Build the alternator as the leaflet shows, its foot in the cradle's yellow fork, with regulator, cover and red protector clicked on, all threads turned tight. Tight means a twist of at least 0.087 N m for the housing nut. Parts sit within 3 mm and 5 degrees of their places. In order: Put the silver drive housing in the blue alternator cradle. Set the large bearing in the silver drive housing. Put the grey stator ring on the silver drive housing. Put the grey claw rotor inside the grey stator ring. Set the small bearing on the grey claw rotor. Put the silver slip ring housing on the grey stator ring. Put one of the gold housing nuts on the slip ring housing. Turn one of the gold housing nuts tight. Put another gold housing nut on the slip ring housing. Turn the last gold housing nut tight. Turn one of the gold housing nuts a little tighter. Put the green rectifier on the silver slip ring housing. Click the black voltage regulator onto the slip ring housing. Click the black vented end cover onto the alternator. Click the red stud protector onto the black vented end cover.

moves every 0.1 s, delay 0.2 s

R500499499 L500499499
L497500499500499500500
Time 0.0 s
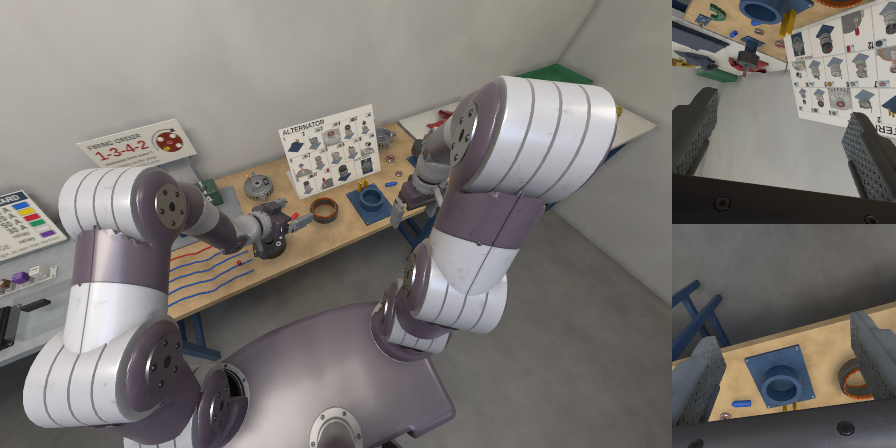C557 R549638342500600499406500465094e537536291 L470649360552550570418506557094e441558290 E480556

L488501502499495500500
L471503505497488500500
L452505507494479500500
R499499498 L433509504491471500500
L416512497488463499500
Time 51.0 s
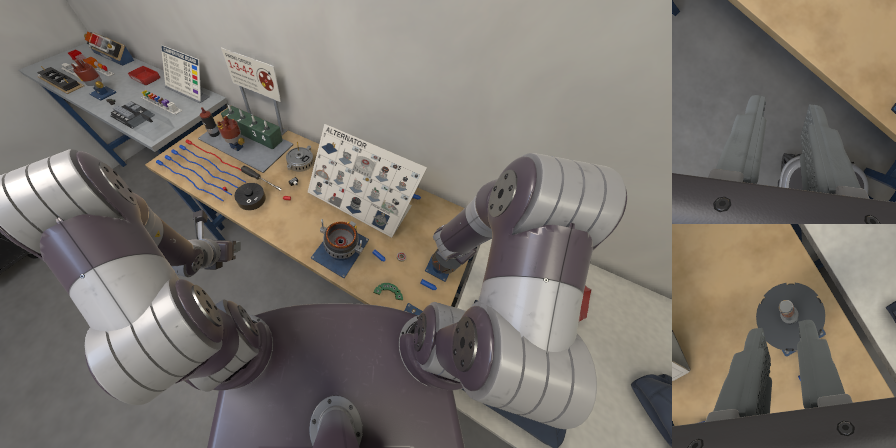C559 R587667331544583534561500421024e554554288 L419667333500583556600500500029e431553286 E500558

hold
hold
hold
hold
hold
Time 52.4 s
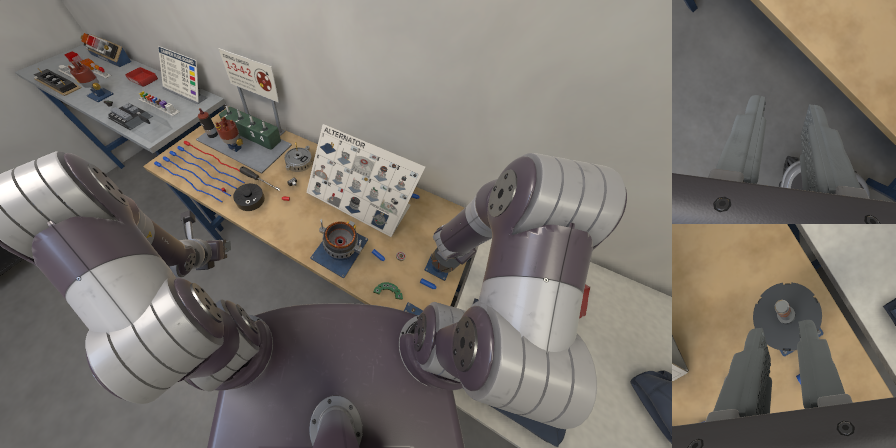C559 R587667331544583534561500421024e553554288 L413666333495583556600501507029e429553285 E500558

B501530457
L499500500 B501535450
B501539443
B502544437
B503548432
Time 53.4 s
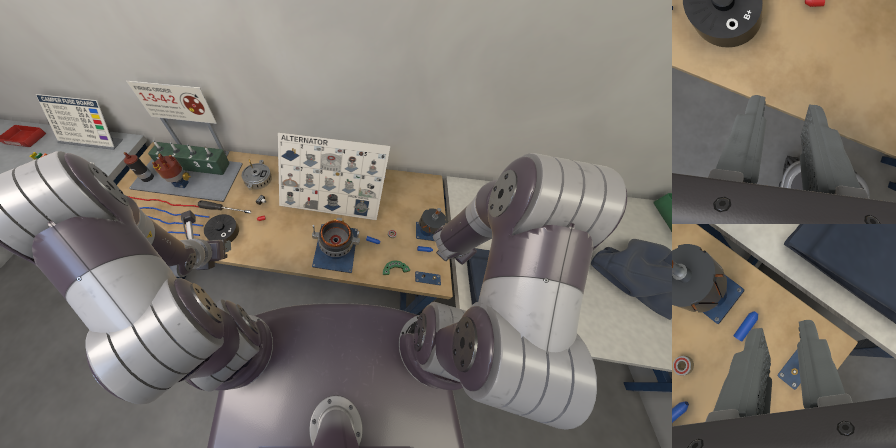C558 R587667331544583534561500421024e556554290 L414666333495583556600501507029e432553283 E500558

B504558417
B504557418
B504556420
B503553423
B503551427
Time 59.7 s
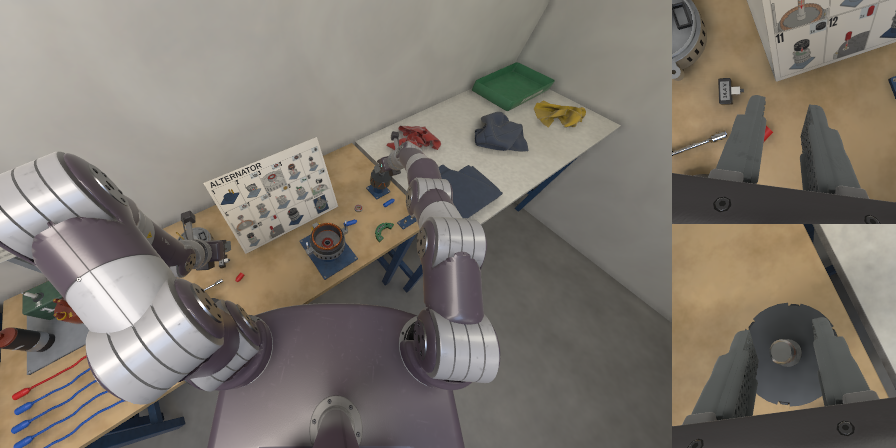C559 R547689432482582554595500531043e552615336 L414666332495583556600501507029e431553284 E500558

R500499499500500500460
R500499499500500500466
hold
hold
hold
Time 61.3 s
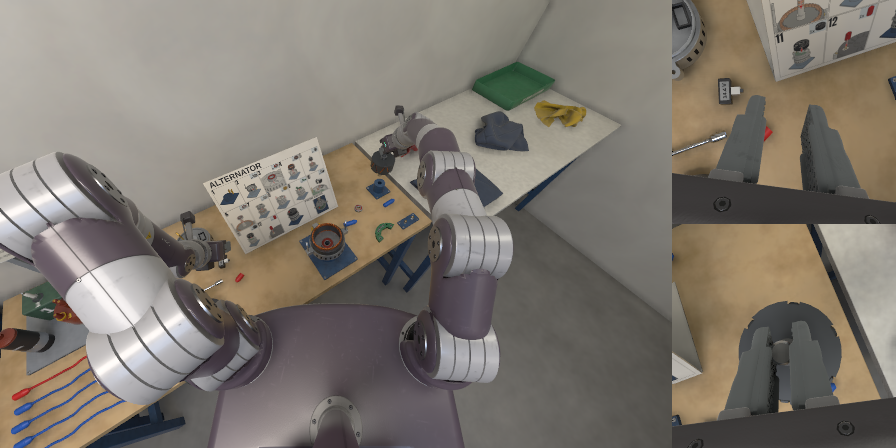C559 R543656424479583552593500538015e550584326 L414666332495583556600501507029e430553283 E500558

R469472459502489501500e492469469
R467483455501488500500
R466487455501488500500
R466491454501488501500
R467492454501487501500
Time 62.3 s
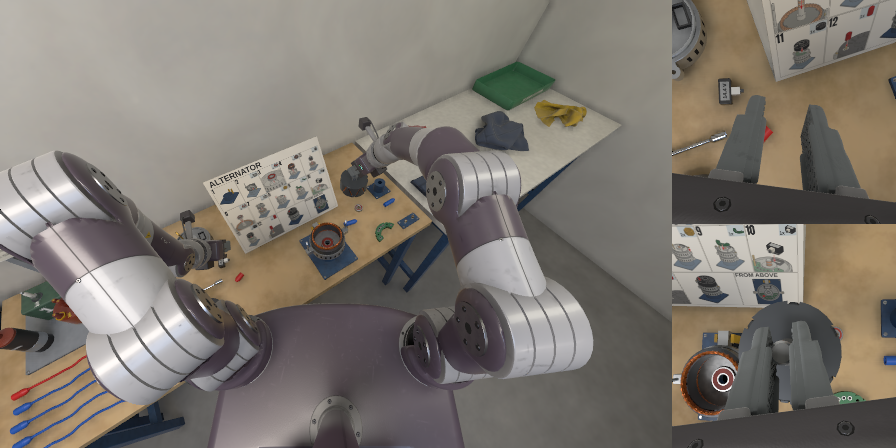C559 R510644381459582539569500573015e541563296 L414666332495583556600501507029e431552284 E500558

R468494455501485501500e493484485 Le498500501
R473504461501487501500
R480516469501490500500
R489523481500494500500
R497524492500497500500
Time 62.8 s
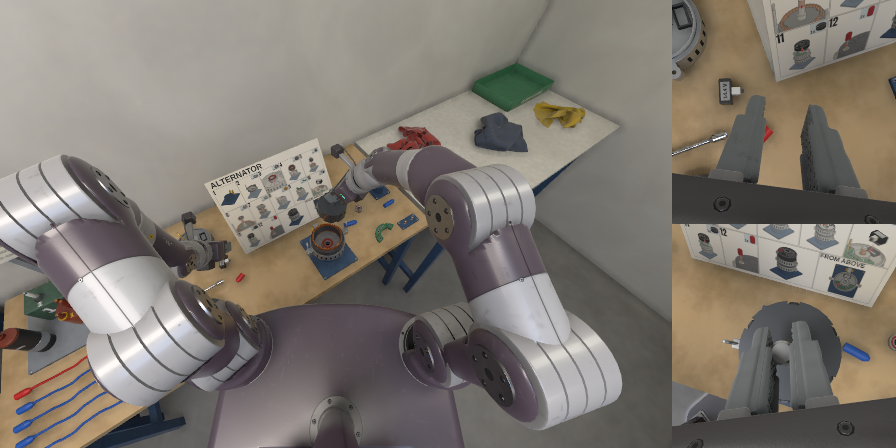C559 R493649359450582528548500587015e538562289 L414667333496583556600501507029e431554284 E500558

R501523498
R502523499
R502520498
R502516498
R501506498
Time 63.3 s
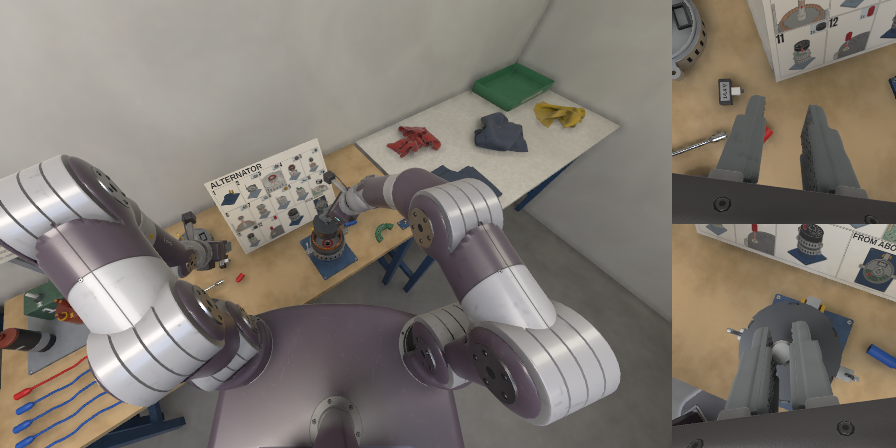C559 R491664356449582526545500589015e536570292 L414667332495583556600501507029e431554284 E500558

Re496491514
Re497488513
Re497489513
Re497489513
Re497489513
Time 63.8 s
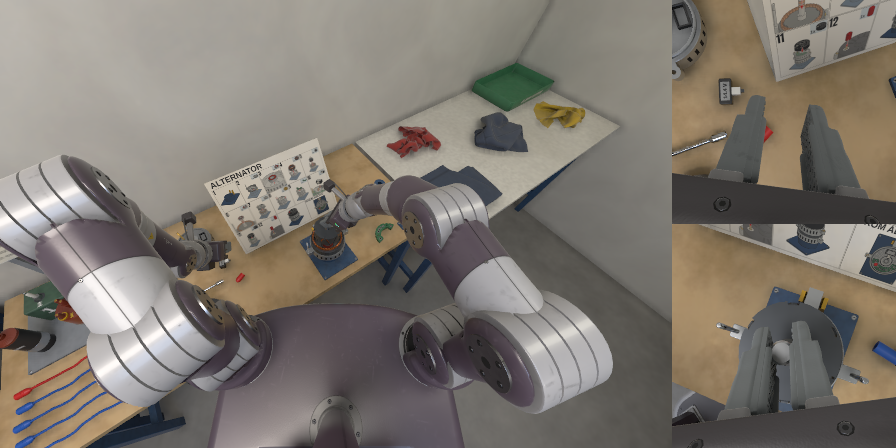C559 R491670355450582526545500589015e536574294 L414667332495583556600501507029e431554284 E500558

R502493499
R502492499
Re497488513
R501494499
Re496490513
Re497489513
hold
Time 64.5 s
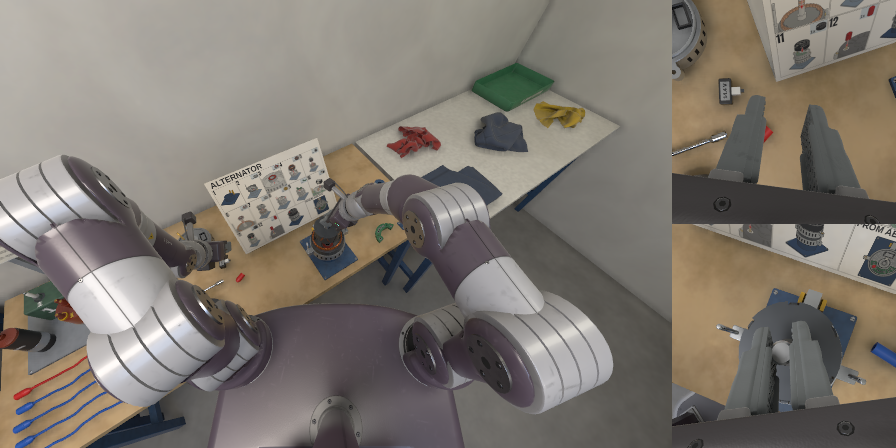C559 R491670356449582526545500589015e536573294 L414667332496583556600501507029e431554284 E500558

hold
R501499496500500500500
R501503495499500499500
R501505496e496503507
R501503499e497503506
R502503498501500500500e498504505
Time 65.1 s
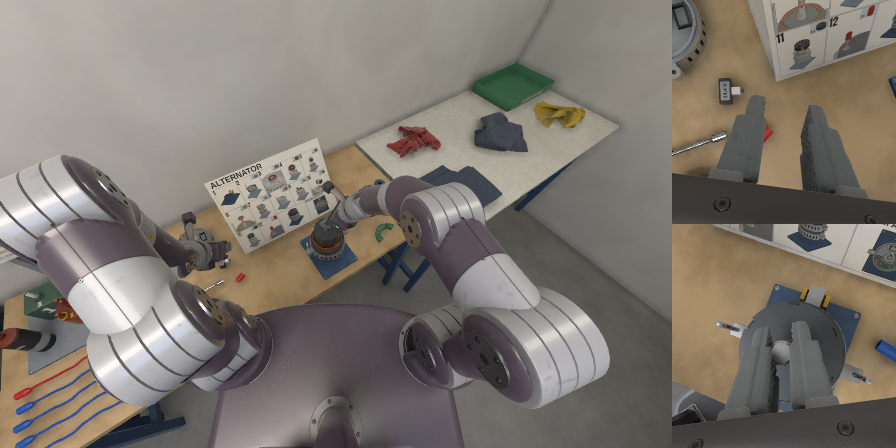C559 R491672355451583525545500589015e535574295 L414667333495583556600501507029e431554284 E500558

R503502497e498503505
R502499497e499502504
Re499500503
hold
hold
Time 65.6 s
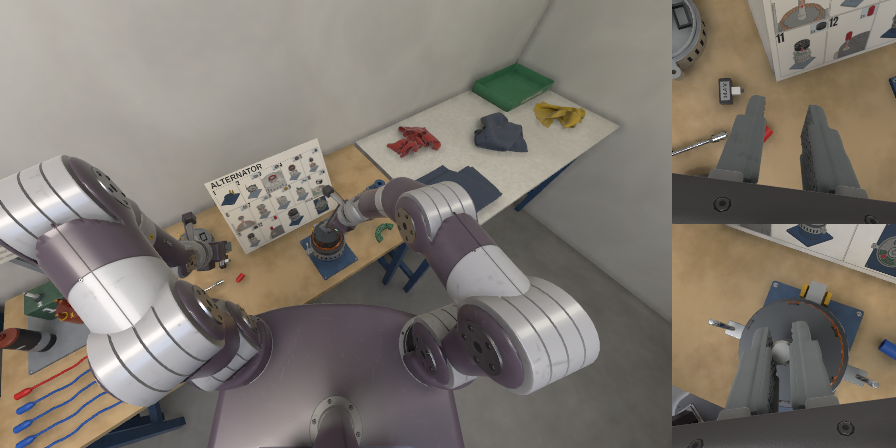C559 R490676355451583525545500589015e534576297 L414667333495583556600501507029e431554284 E500558

R502501498e498503504
R502508498e497507508
R502511499e497509509
R503509499e497508508
R503509498e498507509
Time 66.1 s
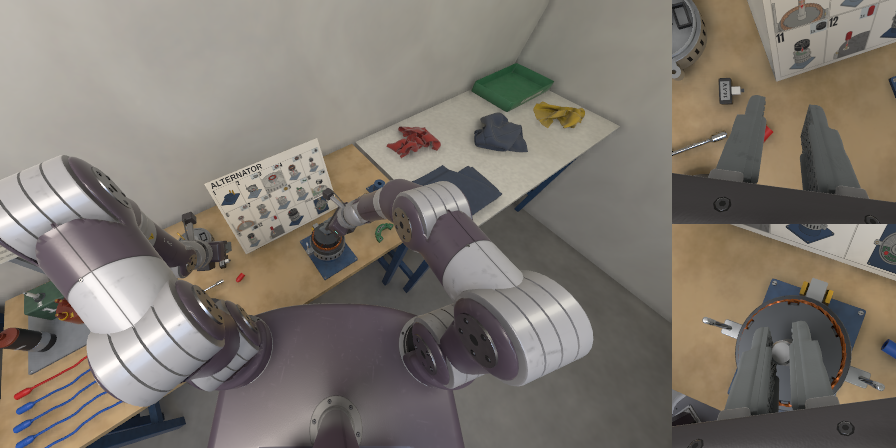C559 R490680355450583525545500589015e534578299 L414667333495583556600501507029e431554284 E500558

R503508498e498508507
R502503498e499505504
Re500502500
hold
hold
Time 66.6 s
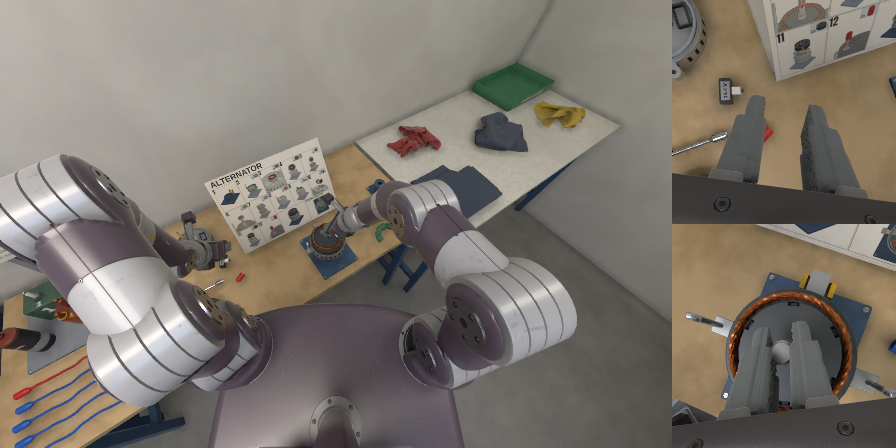C559 R490685356450583525545500589015e533581302 L414667333496583556600501507029e431553284 E500558

R502501499500500499517
hold
hold
hold
hold
hold
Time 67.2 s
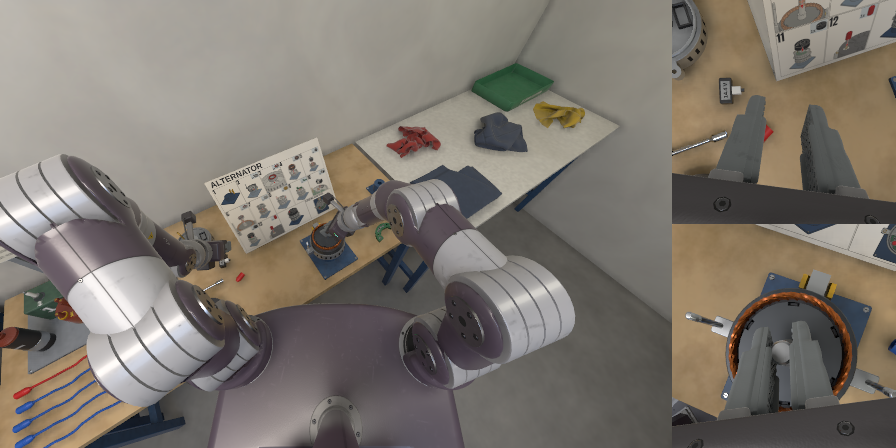C559 R490685356450583525545500589015e532581303 L414667333496583556600501507029e431553285 E500558

hold
hold
hold
hold
hold
hold
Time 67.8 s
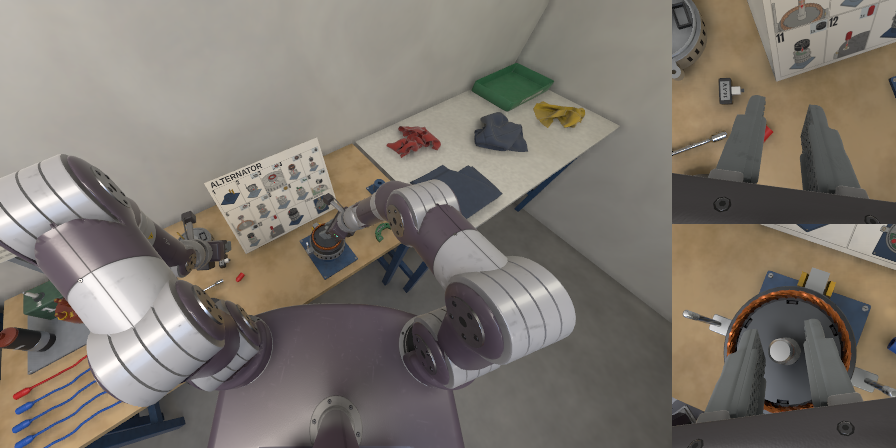C559 R491686356451583525545500589032e532581303 L414667333496583556600501507029e431553284 E500558

R501500498
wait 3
R501488499
R501476499500500500509
R501470500
R503469503500501500513
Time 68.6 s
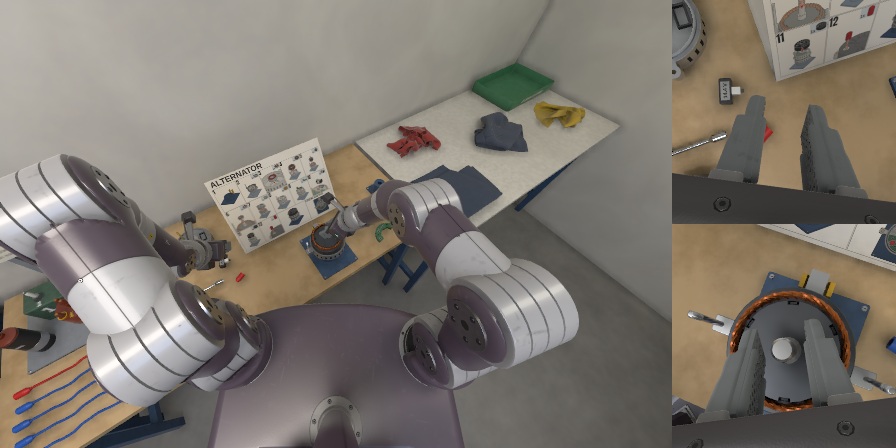C559 R491681355451583525545499589041e533577301 L414667333496583556600501507029e431553284 E500558

R511471514500505501500
R518475526500508501500
R525485536500511500500
R529494542500512500500
R531500544500513500500
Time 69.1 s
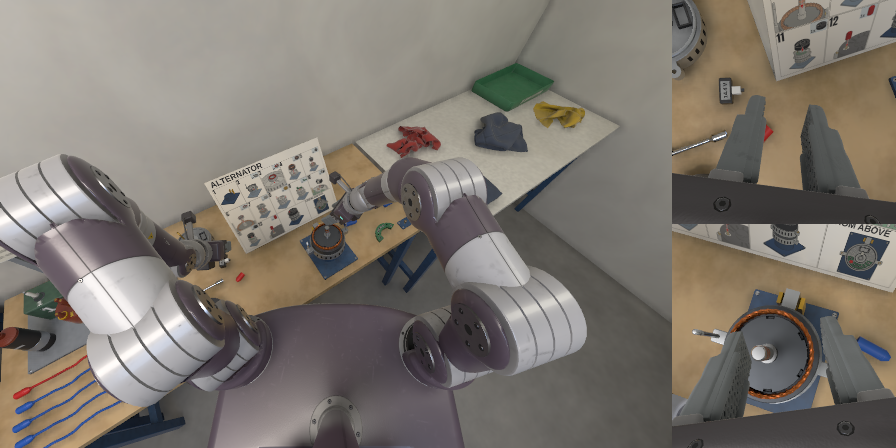C559 R498668366453583530554500584054e536568304 L414667333496583556600501507029e431553285 E500558

R531503544500513500500
R530508543501513500500
R529515541501512500500
R526525537501511500500
R523533532501510500500
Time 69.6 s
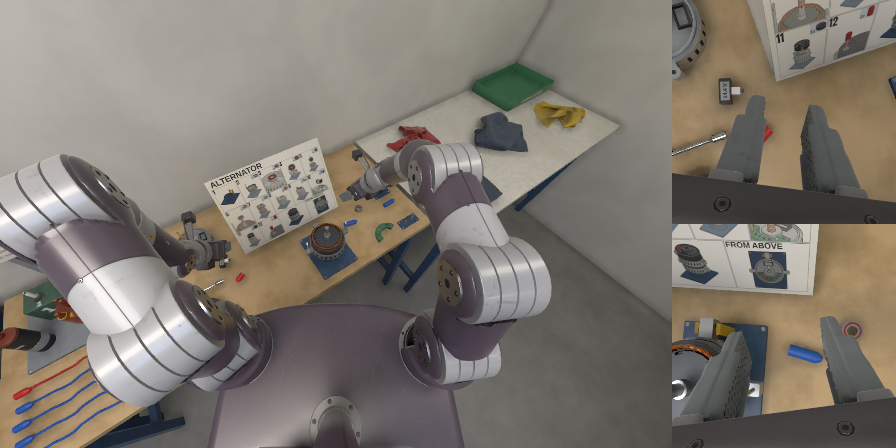C559 R512671387460583539570501571054e540572314 L414667333495583556600501507029e431553284 E500558

R518540524501509500500
R514545518501507500500
R511547514501506499500
R509546512501505499500
R507538509501504500500
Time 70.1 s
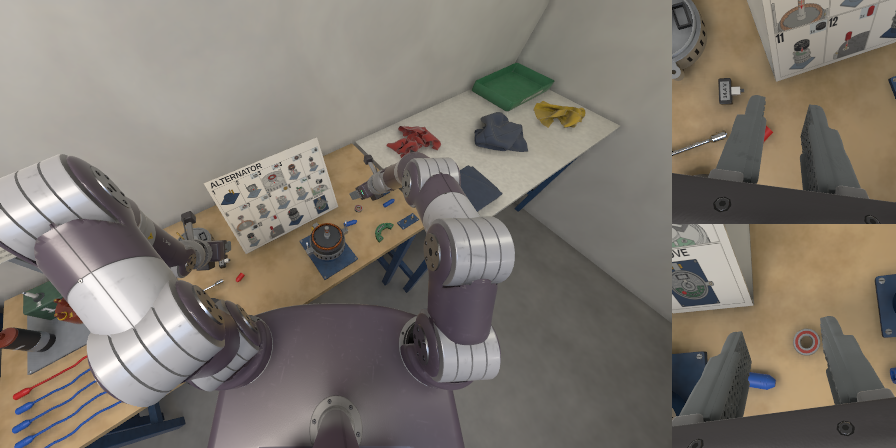C559 R522694402467583544581501559054e543595328 L414667333495583556600501507029e431553284 E500558

R505527506
R503514503
R501504500501501500500
hold
hold
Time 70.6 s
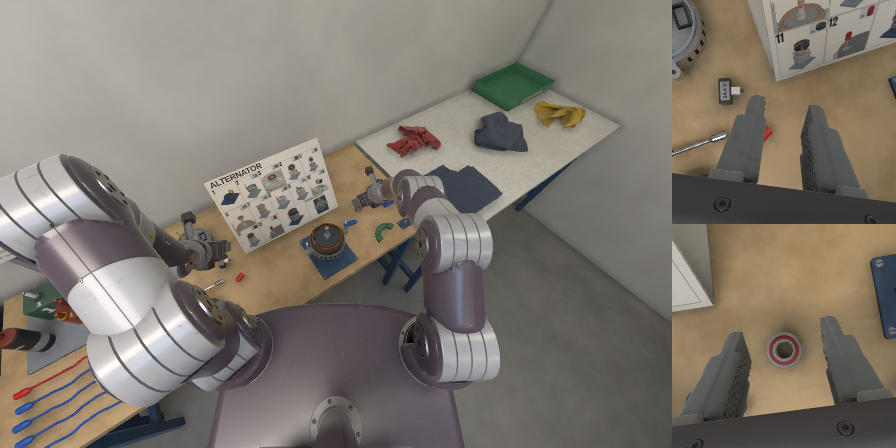C559 R524706405469583546583501556054e544607331 L414667332495583556600501507029e431553284 E500558

hold
hold
R499508499
R497516499
R496520499e497523498 Le500500501
R497520499
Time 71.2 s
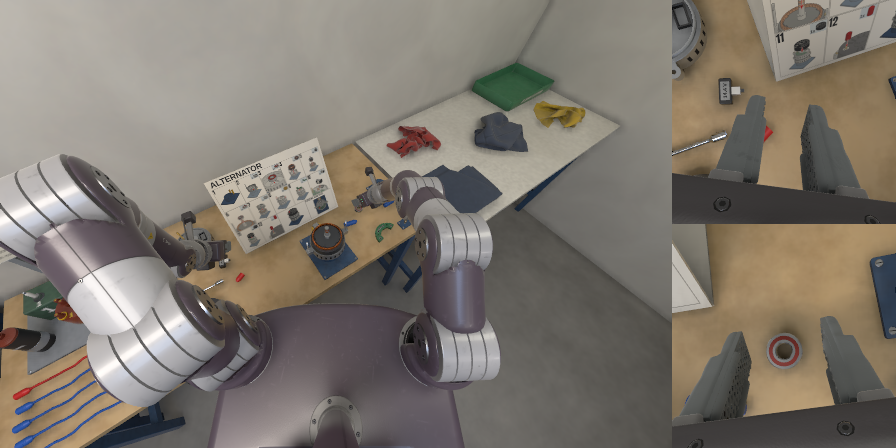C559 R524709405469583546583500555054e543611331 L414667333495583556600501507029e431553284 E500558

R499518499
R500514500
R500507499
R500502499
hold
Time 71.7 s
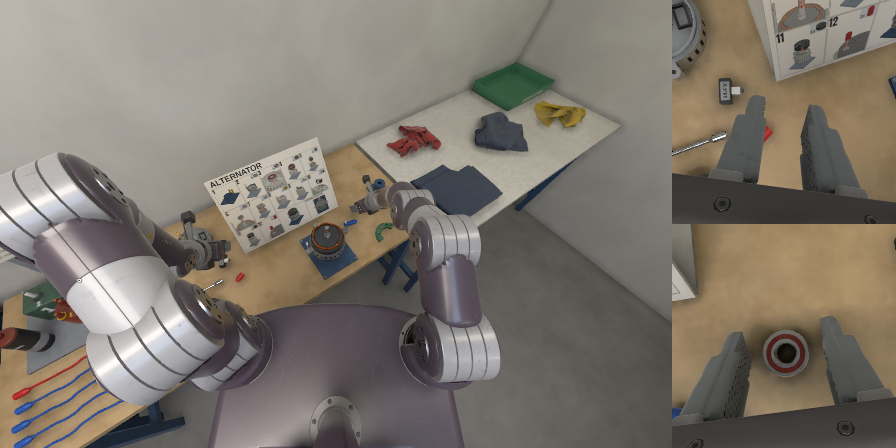C559 R523718405469583546583500555054e543620331 L414666333495583556600501507029e431553284 E500558

hold
R500499499500500500460
R501499499500500500460
R501499498500500500464
hold
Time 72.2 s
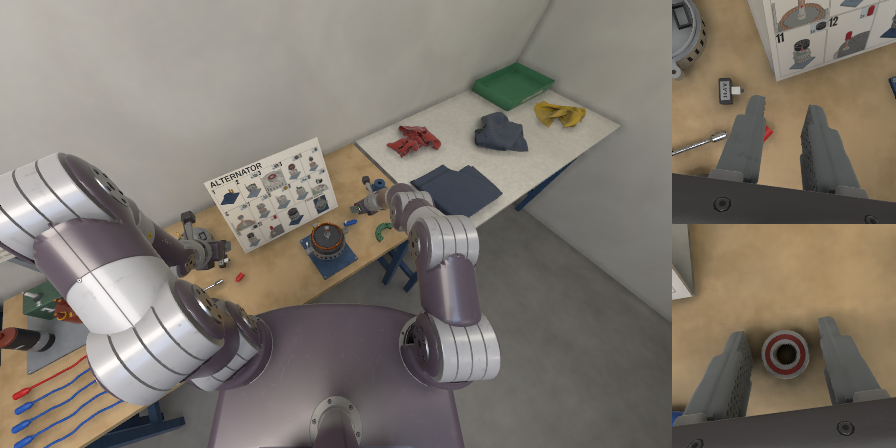C559 R523718405469583546583500555034e543620331 L414666333495583556600501507029e431553284 E500558

R500499499
hold
hold
R499485497
R498470495501498500500
R495457491500497500500
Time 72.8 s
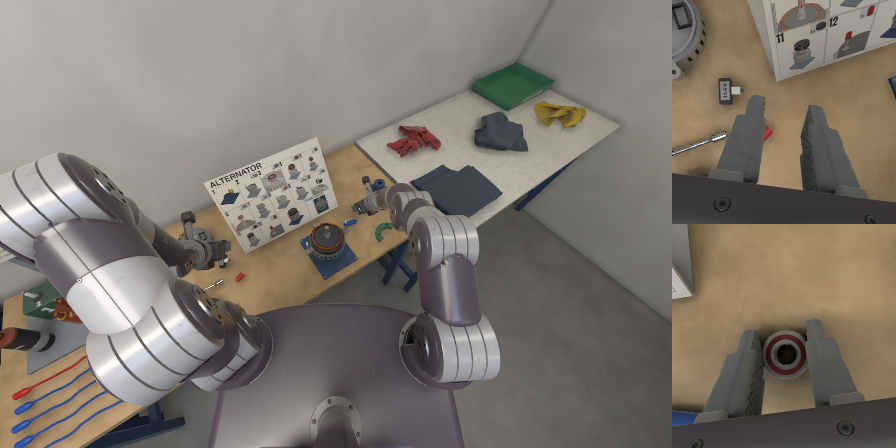C559 R523718405469583546583500555034e543618330 L414666333495583556600501507029e431553284 E500558

R492450487500496500500
R491446485500495500500
R491446484499495500500
R490446484499494500500
R489448482499494500500
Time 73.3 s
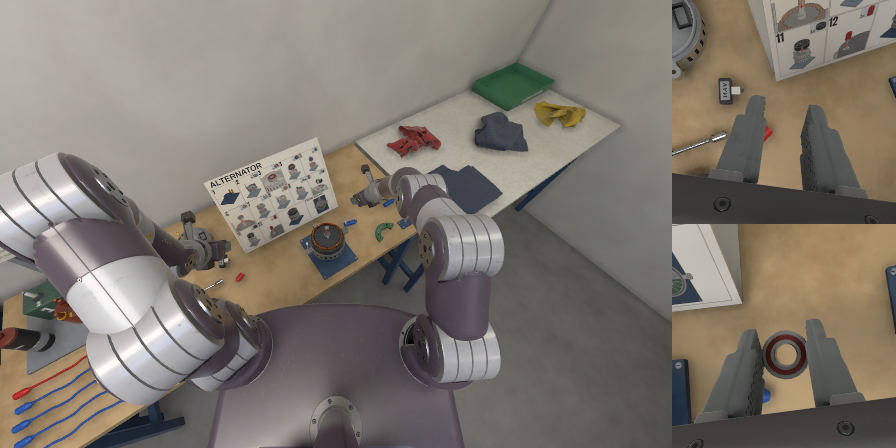C559 R520697401467582546580499560034e542599326 L414666333496583556600501507029e431553284 E500558

R485452476499493500500
R481457470500491500500
R476467462500488500500
R472477456499487500500
R470487453499486500500
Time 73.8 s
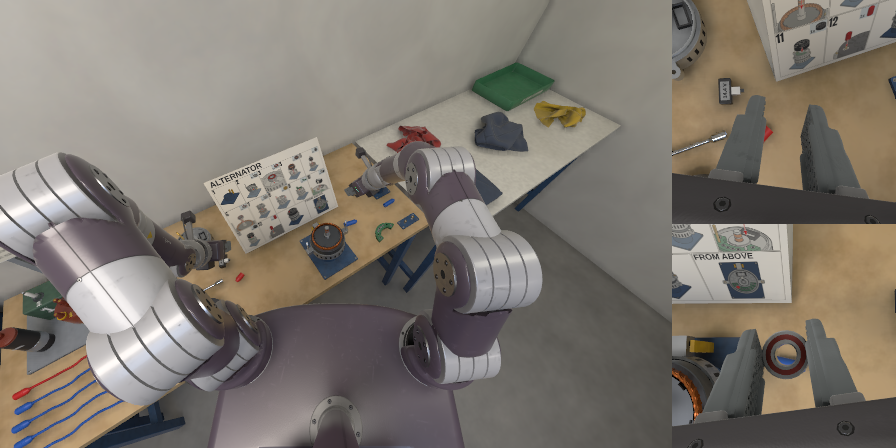C559 R511669388461583541571499570034e539572313 L414666333496583556600501507029e431553284 E500558

R469495452499486501500
R469500451499486501500
R471504453500486500500
R479515465500489500500
R488524479499493501500
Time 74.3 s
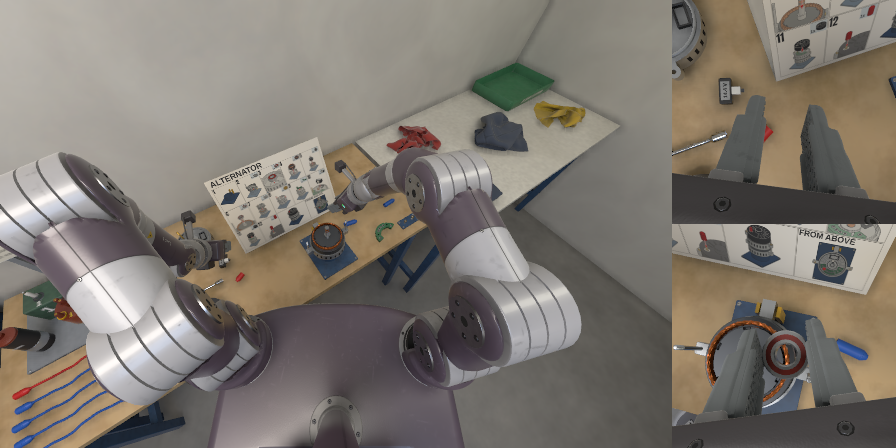C559 R497665366453583531555499584034e536566302 L414666333496583556600501507029e431553285 E500558

R495519490
R500507497500499500500
hold
hold
R500503499
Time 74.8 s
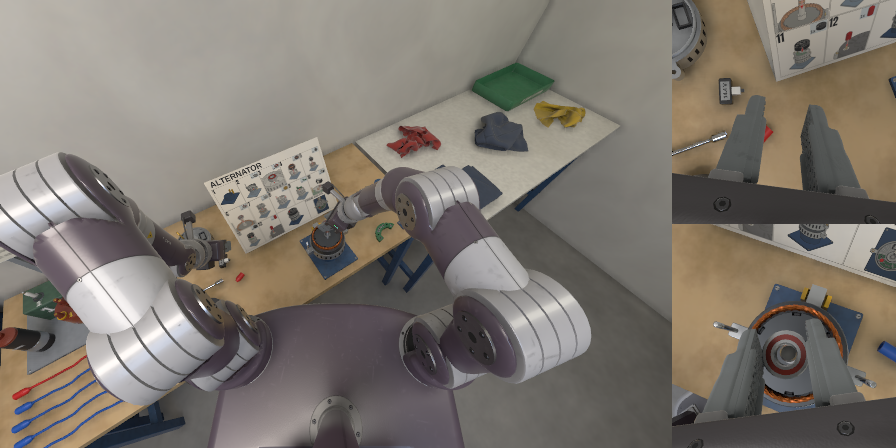C559 R490673356450583525545500590034e533571300 L414666333495583556600501507029e431553284 E500558

R499508499
R500510499
R501510499
R501510499
R501510498
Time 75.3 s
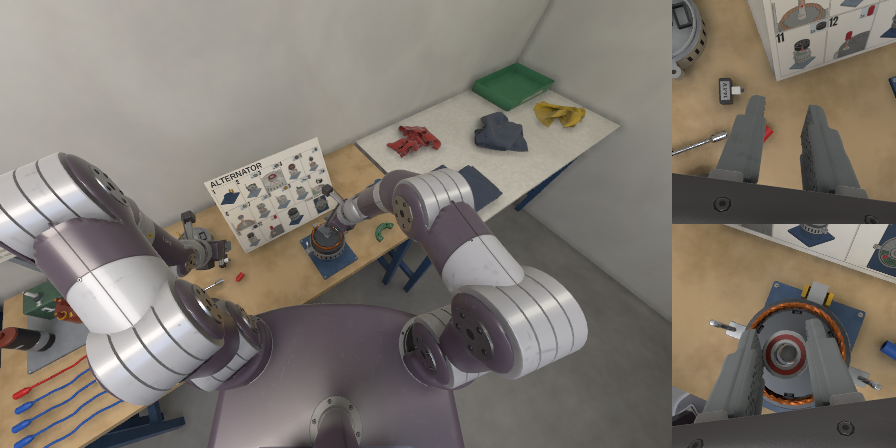C559 R490677356450583525544500590034e533574301 L414666333496583556600501507029e431553284 E500558

R501509498
hold
hold
hold
R501511499
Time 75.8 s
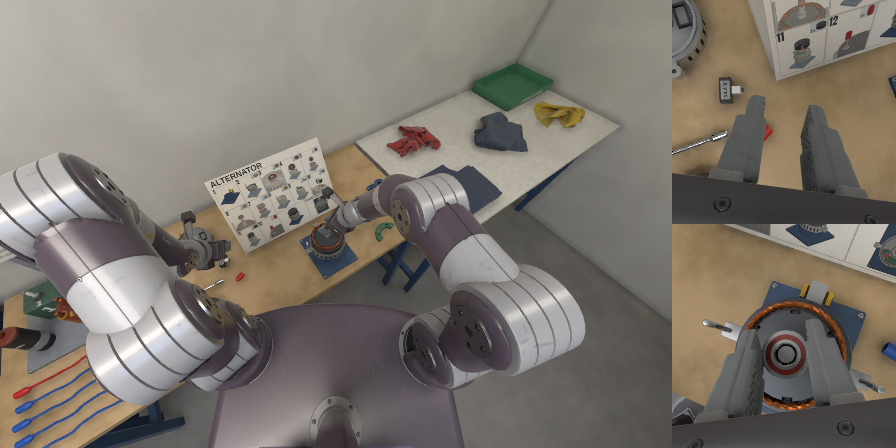C558 R490678356450583526545499589034e533576302 L414666333496583556600501507029e431553285 E500558

R501517499
R501520498
R501521498
R501521498
R501519498
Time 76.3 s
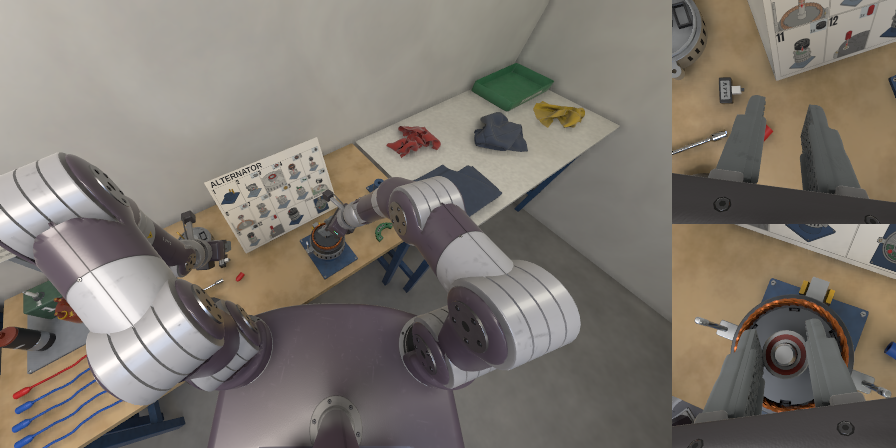C558 R490683357450583526544499590034e532581303 L414666333495583556600501507029e431553285 E500558

R501514498
hold
hold
hold
R502508498499500499510
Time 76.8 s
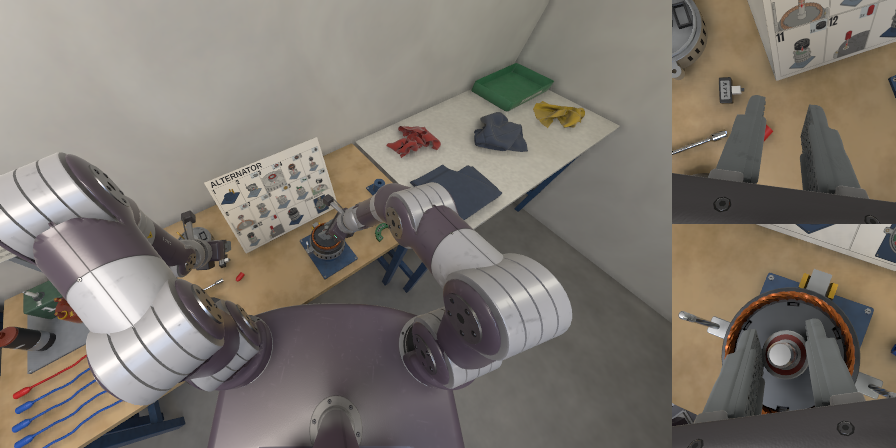C558 R490687357449582526544499590034e532583304 L414666333495583556600501507029e431553285 E500558

hold
hold
R500500500
hold
hold
hold
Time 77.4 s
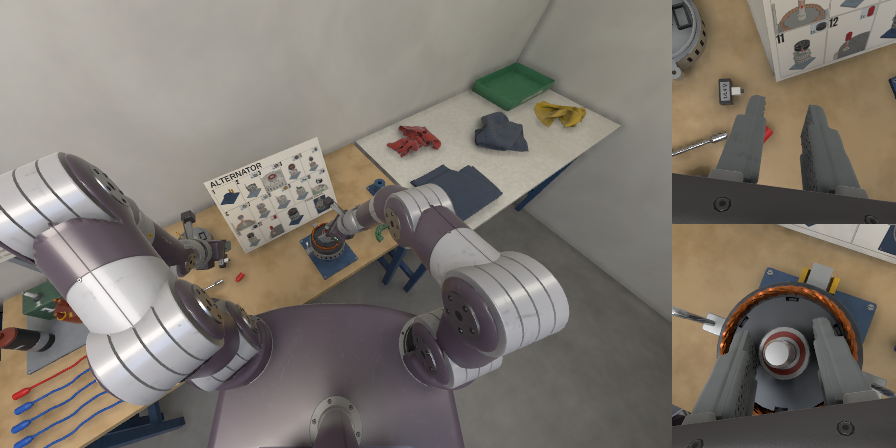C559 R490690356450583525544500590044e532585304 L414666333495583556600501507029e431553284 E500558

hold
R501486500 L492506505497507501505
R503474499 L483513510493513501510
R510472497500503500500 L477517513491517502500
R521476494500507500500 L475517514491519502503
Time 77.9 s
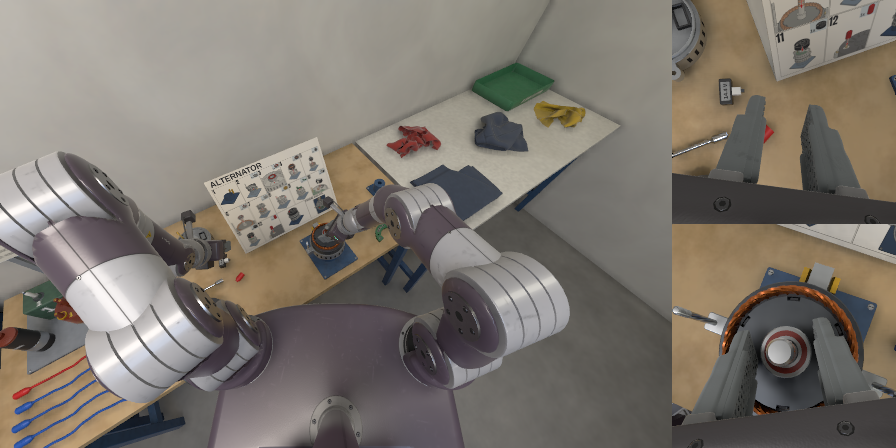C559 R490687356450583525544500590044e532583303 L412667334497584555600501503034e429553286 E500558

R537482490500511500500 L475517514491519503500
R551489487500515500500 L475517513491519504503
R557493486499517500500e520479490 L476517513492519504500e486509515
R558494486499517500500 L476516514493519504504
R558494486499517500500 L475516515492519505500
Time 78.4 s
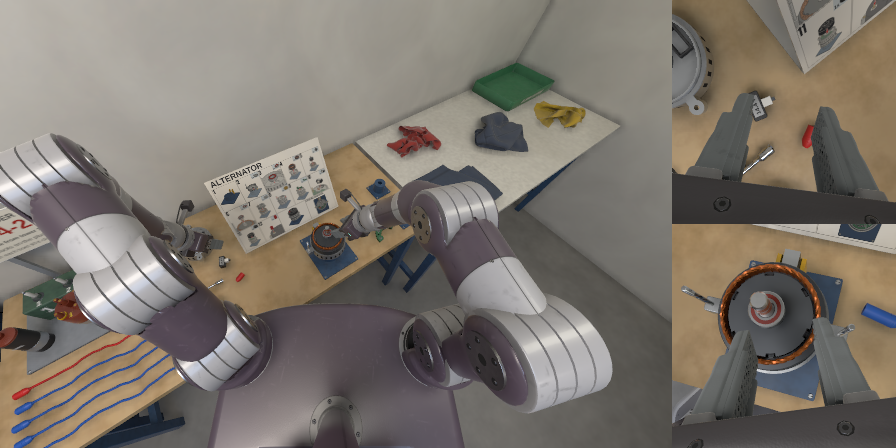C559 R505676352454583533558499582044e540572293 L400677341510592538595502469045e413560301 E500558

R557494485500518499500e511494488 L475517514492520506503e484520523
R558493485500519499500e519479501 L475516513493520506500e491511513
R558493485499519499500e521479505 L476516513494519506503e495513508
R558495485499520499500 L476516513493519506500
R558494485500520499500 L476516513493520506500
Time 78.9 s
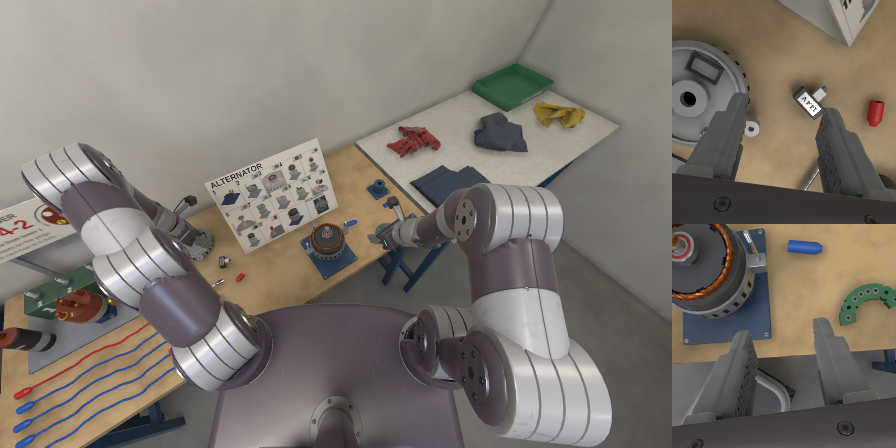C559 R538673345468582547583500556044e553561289 L384689350512598518576503435055e404576313 E500558

R557493485500520499500 L476515512494520507500
R555493485499520499500 L477514512495520507500
R555494486499520500500 L479513512495518507500
R553494486500520500500 L482510510496515506500
R546495487500517499500 L491505505498509503500
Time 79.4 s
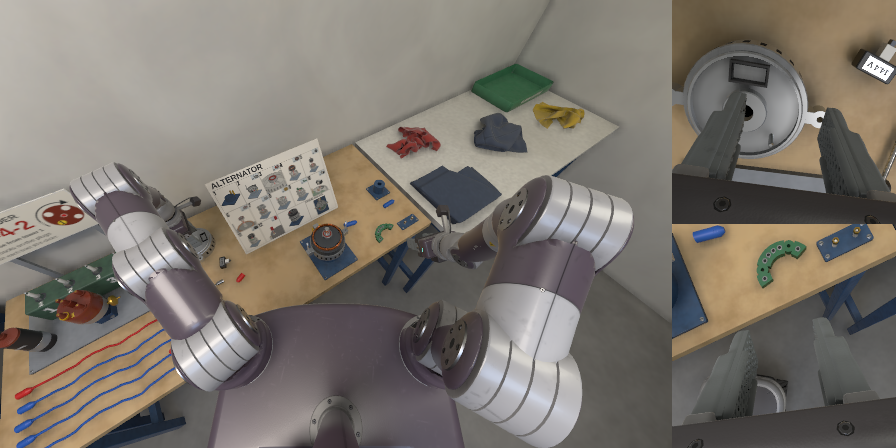C559 R567670337486583555597500524044e562558282 L370698357504600503547501412055e401593319 E500558

R535496490499513499500 L498501501
R520498493
hold
R502499499500501499500
hold
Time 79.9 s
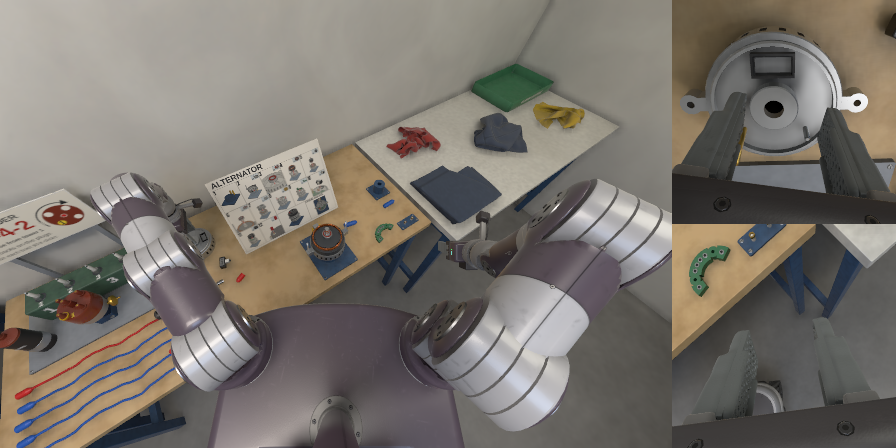C559 R584668333498583556600500502044e565557280 L366700359500600500538500407055e401597320 E500558

hold
hold
hold
L502498499
hold
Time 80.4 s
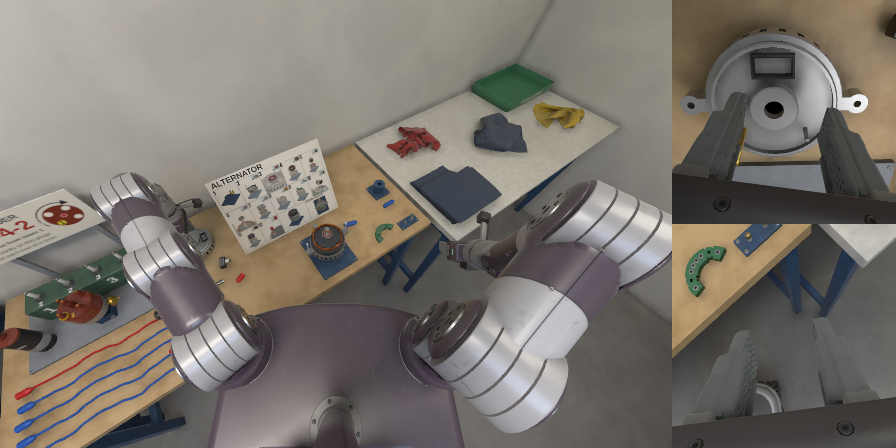C559 R584668333500583556600500502044e565557280 L366700359500600500538500407055e401597320 E500558

hold
hold
L496505499
L492512499500499501500
L491517499
L492517500501499500500
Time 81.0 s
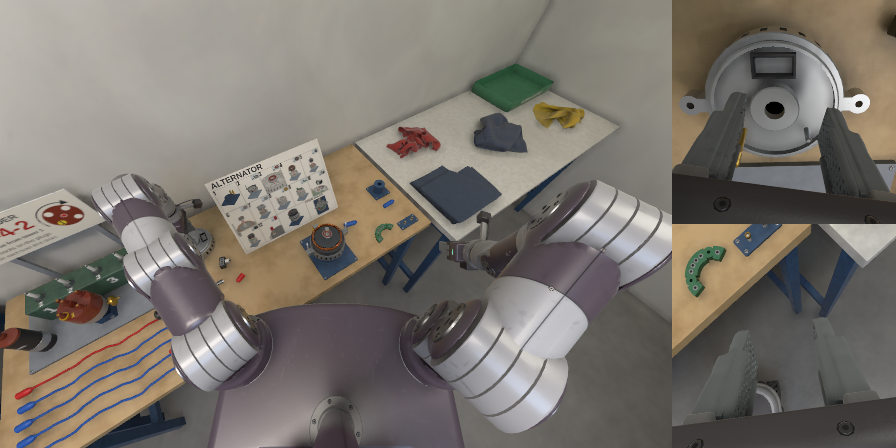C559 R584668333499583556600500502044e565557280 L365703359500600499538499408055e400600320 E500558

L496516500
L499513499
L500507499
hold
hold
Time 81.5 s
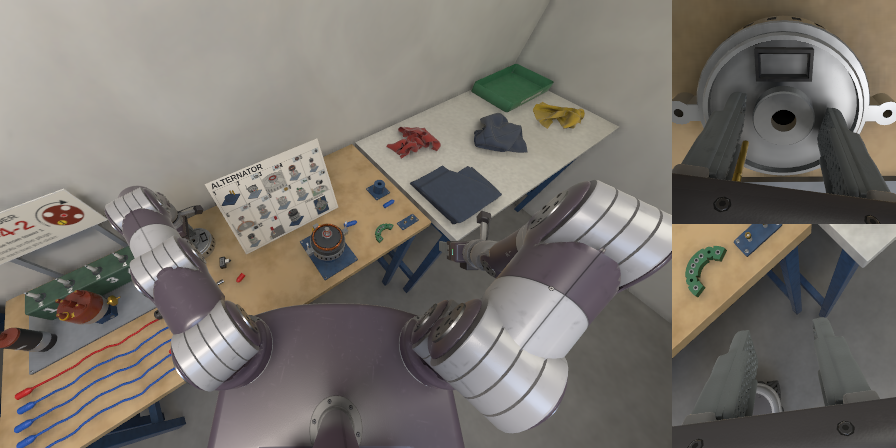C559 R584668333500583556600500502044e565557280 L363711359500600500539500408055e399609320 E500558

L501499499500500501460
L501499499500500500460
L501498499500500500460
L501498499500500500490
L501498500500500500490
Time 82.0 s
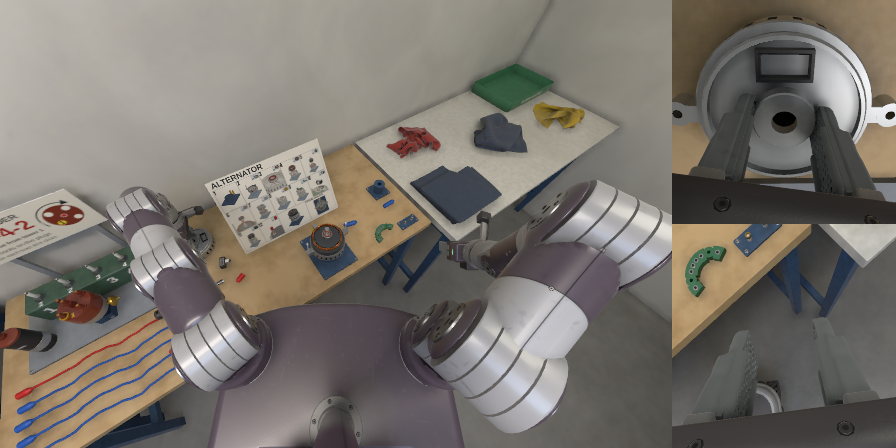C559 R584668333500583556600499502044e565557280 L363711359500600500539500408043e399608320 E500558

L501498500500500500490
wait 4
L502486498500502500500
L504471498500506500500
L508457498500516500500
L513448497500525500500
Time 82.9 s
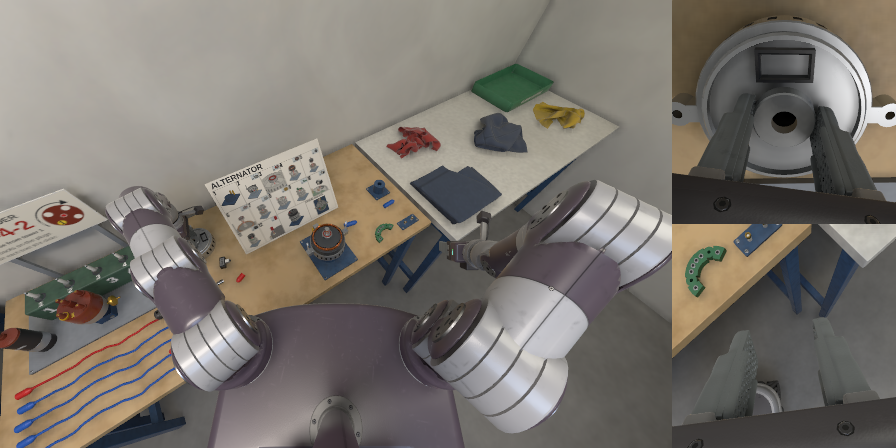C559 R584668333500583556600499502044e565557279 L363708358500600500537500407043e399603320 E500558

L516443497500530500500
L516443496500532500500
L516444496500533500500
L517445497499533499500
L518445496499533499500
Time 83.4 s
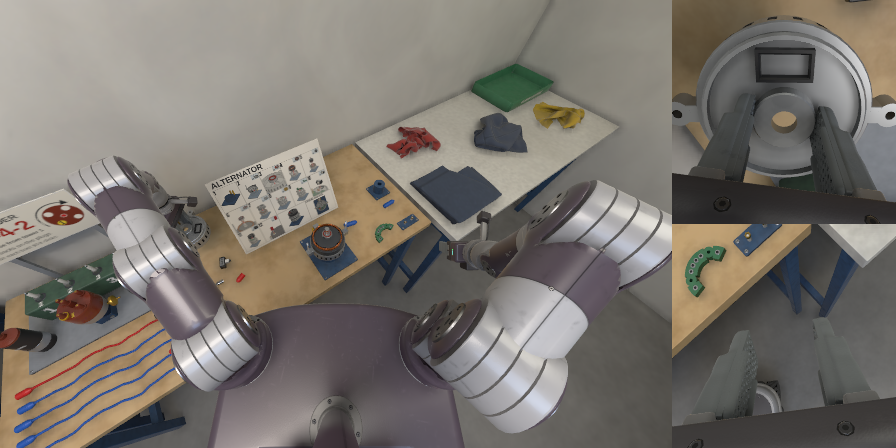C559 R584668333500583556600499502044e565557279 L369684358499600501494501400043e404582317 E500558

L518446496500534500500
L522453494500536500500
L528462493500539500500
L532475491500540500500
L535485490500540500500
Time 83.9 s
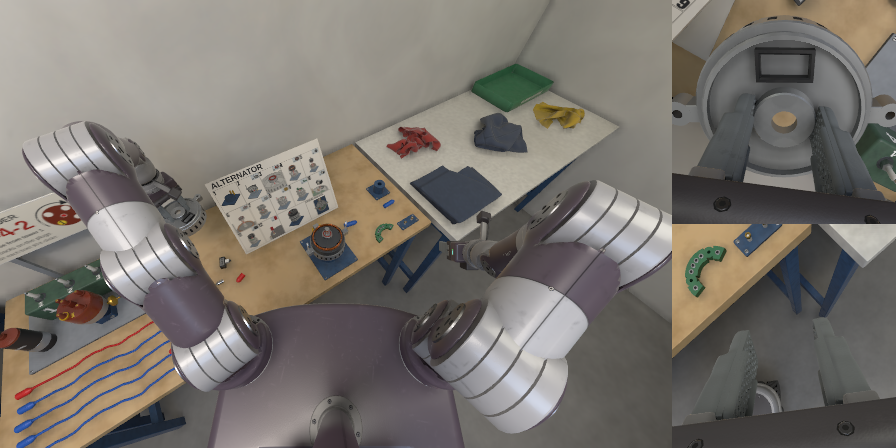C559 R584668333500583556600499502044e565557280 L380656355500600500431500428043e417559309 E500558

L537493489499539499500
L537496489499539499500
L537497489500540500500
L537497489500540500500
L537497488500539500500
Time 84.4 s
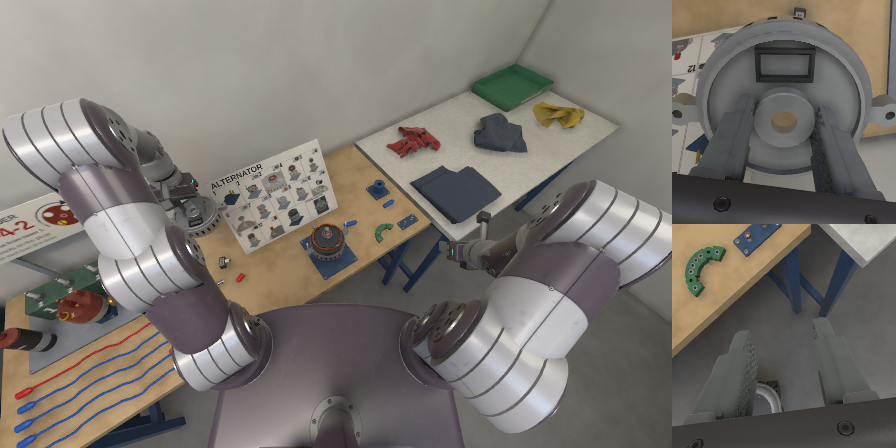C559 R584668333500583556600499502044e565557280 L399651351500600500400500493043e428550304 E500558

L536497488500539499500
L535498489499540499500
L535498490499540500500
L534498490500539500500
L534497489500539499500
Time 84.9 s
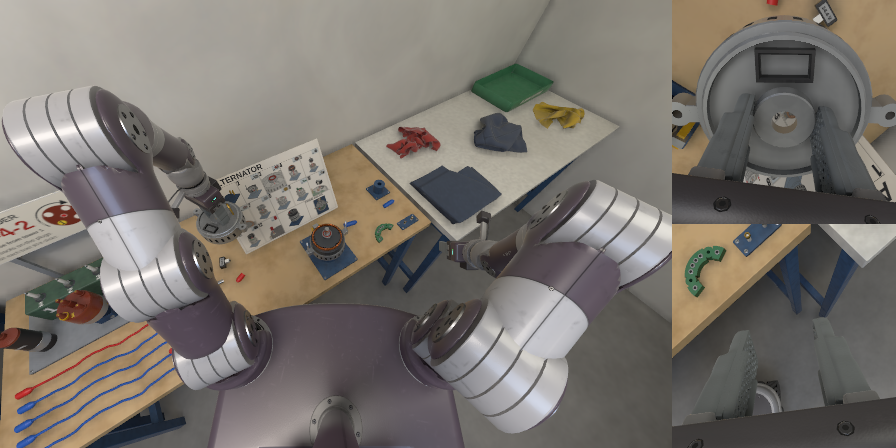C559 R584668333500583556600500502044e565557280 L418651346499600500422500562043e437544300 E500558

L534497490500539499500
L534498491500540500500
L533498492500540500500
L533498494500539499500
L533498497500539499500
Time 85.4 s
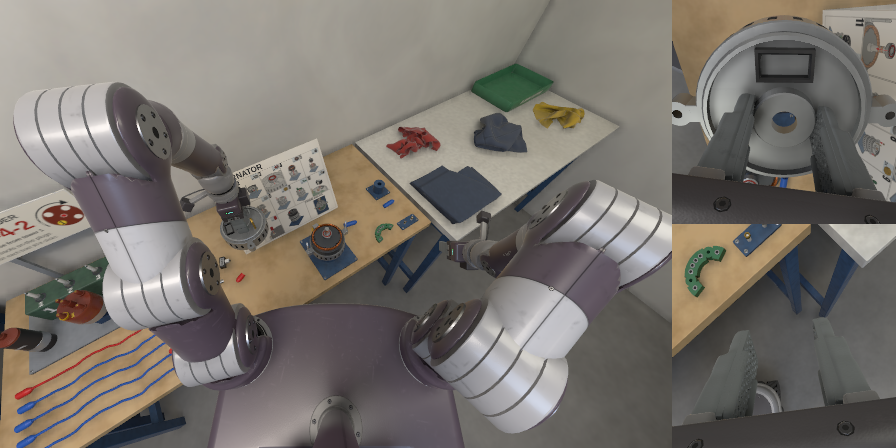C559 R584668333500583556600500502044e564557280 L436651342499600500484500599043e446541296 E500558

L532499500500540499500
L531502502500540499500
L530507503500539499500
L528516502500539500500
L524525500500538500500
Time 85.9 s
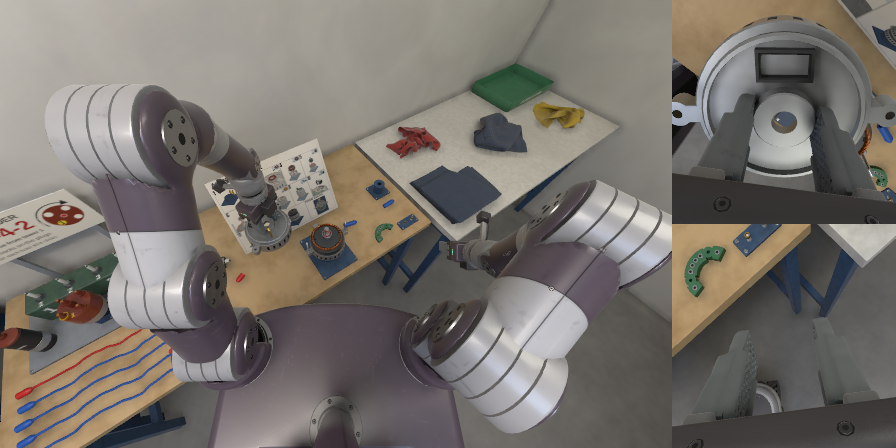C559 R584668333500583556600500502044e564557280 L451651342500600500548500588043e452541297 E500558

L518528499501532499500
L512526498501524499500
L505515498500513500500
L501504498
hold
